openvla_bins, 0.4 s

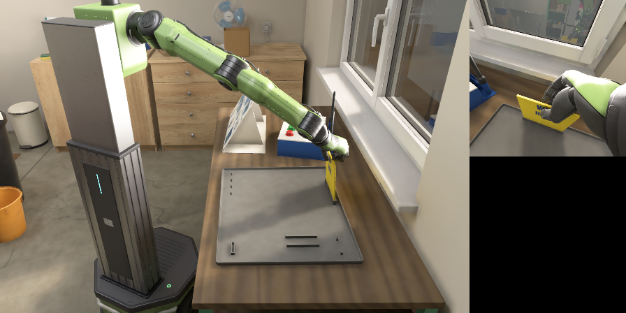R 340 5 1332, 2 59 81, 100 -2 -2, 15, tips 15 32 124, 24 62 125, 6 61 125, -10 40 66. Base. Camera 825, -2 -87 -49

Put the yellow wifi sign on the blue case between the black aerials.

133 128 128 124 133 125 9 128 131 128 128 124 128 128 124 128 128 128 128 128 128 128
